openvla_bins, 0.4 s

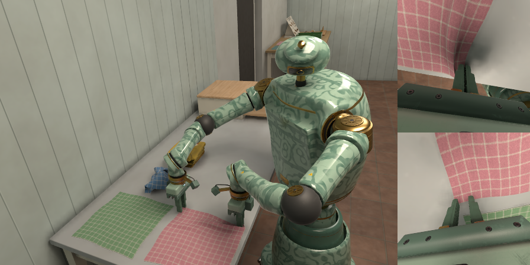R -68 292 1167, 8 91 40, -43 39 -81, 21. L 149 323 1061, 8 91 42, 46 -40 79, 2. Base. Camera 1558, -9 -90 -43

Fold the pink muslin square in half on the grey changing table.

125 128 123 133 129 127 65 128 128 128 128 128 128 11 128 128 128
